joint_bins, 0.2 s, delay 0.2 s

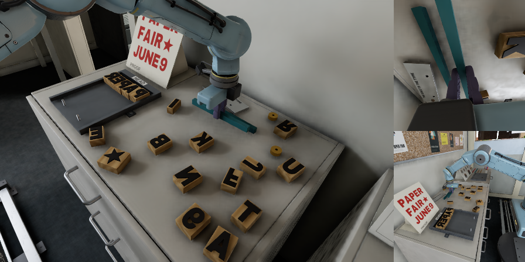R joints -4 61 -21 63 2 70 48, 718 -72 42, 0 -1 -100, -100 -8 0, 11. Torso joints 410. Base. Camera 305 -387 434, 53 52 -67, 71 -70 2

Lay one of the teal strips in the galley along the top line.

112 113 128 153 136 116 142 27 128 128 128 128
